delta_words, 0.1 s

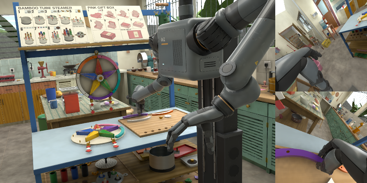R -20 518 1907, 0 100 -1, 6 1 100, 15, tips 17 30 123, 25 61 125, 6 62 124, -13 41 58. L 134 298 694, -20 98 2, 98 20 -9, 96, tips 17 13 122, 29 -106 123, 6 -107 125, -18 -107 121. Base. Camera 1381, -1 18 98, 100 7 0

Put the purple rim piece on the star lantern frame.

R left 2 up 38 near 4 ccw 2 close 15t502519494i499489497m500491497r500501498 L right 1 near 1 B500500500
